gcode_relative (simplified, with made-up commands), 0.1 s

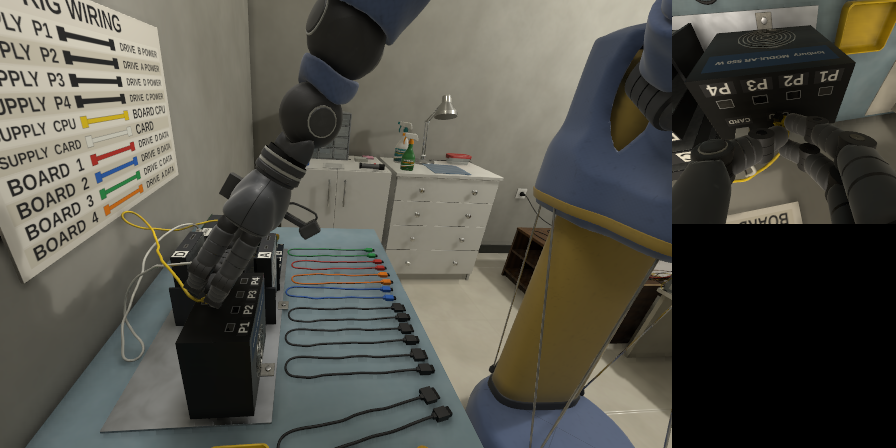R 271 -1031 972, 14 -49 -86, 98 -6 19, 0, tips 0 -7 174, 15 10 177, -15 4 175. Base. Camera 622 -898 1231, -91 9 -41, 6 100 7

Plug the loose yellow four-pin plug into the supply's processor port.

M100 (thumb) 0.0 -1.3 0.8
M100 (index) 0.0 1.1 0.6
M100 (middle) 0.0 1.2 0.7
